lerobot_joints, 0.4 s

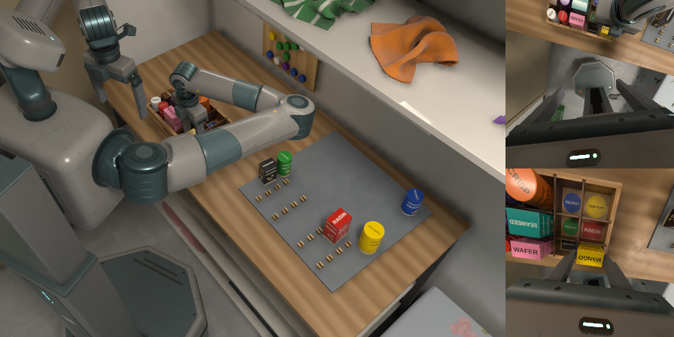R joints 79 31 -88 128 -101 93 120, 444 -93 105, 1 0 -100, -39 -92 0, 67. L joints 110 11 -72 137 -61 90 -52, 284 11 339, 0 0 -100, 0 -100 0, 128. Torso joints 693. Base. Camera -333 -711 1177, 55 28 -79, 46 -89 0
{"right_j1.pos": 78.5, "right_j2.pos": 30.7, "right_j3.pos": -88.0, "right_j4.pos": 128.4, "right_j5.pos": -100.9, "right_j6.pos": 93.2, "right_j7.pos": 120.0, "right_grip.pos": 52, "left_j1.pos": 110.3, "left_j2.pos": 11.3, "left_j3.pos": -72.4, "left_j4.pos": 136.7, "left_j5.pos": -60.9, "left_j6.pos": 89.6, "left_j7.pos": -51.5, "left_grip.pos": 100, "t1.pos": 693.3, "forward.pos": 0.0, "left.pos": 0.0, "turn_left.pos": 0.0}

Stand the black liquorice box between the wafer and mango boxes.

{"right_j1.pos": 83.2, "right_j2.pos": 32.7, "right_j3.pos": -84.5, "right_j4.pos": 129.8, "right_j5.pos": -93.7, "right_j6.pos": 95.2, "right_j7.pos": 119.6, "right_grip.pos": 52, "left_j1.pos": 110.2, "left_j2.pos": 11.2, "left_j3.pos": -72.5, "left_j4.pos": 136.8, "left_j5.pos": -61.0, "left_j6.pos": 89.6, "left_j7.pos": -51.4, "left_grip.pos": 100, "t1.pos": 694.3, "forward.pos": 0.1, "left.pos": 0.0, "turn_left.pos": 0.0}
